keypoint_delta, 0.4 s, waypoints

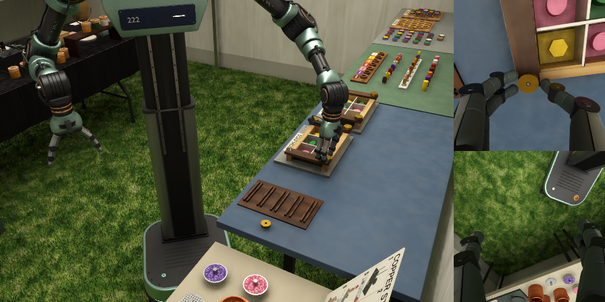R -499 689 1062, 0 100 0, 84 0 54, 126, tips 0 -75 146, 12 74 147, -12 74 147. L 321 805 1183, 0 100 0, 67 0 74, 31, tips 0 24 146, 12 -24 147, -12 -24 147. Base. Camera 881, -2 55 84, 100 4 0

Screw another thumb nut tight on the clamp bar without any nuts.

R501500499498499502499500500m500500500 L500502500494500494506500506t500498500i500508500m500502501 B500500500
